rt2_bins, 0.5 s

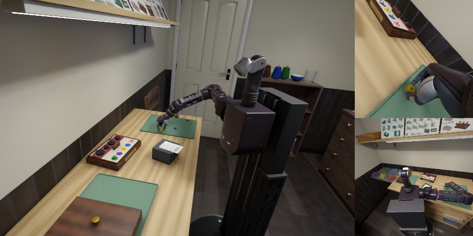R 348 -469 29, 0 0 -100, 99 -12 0, 7, tips 13 25 104, 13 53 106, 6 36 61, -8 34 53, -18 33 49. Base. Camera 566 743 669, -24 -88 -41, -97 22 8

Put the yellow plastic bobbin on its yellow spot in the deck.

0 172 172 166 128 128 128 255 128 130 128 128 127 128 128 128 126 128 129 126 128 128 126 128 128 128
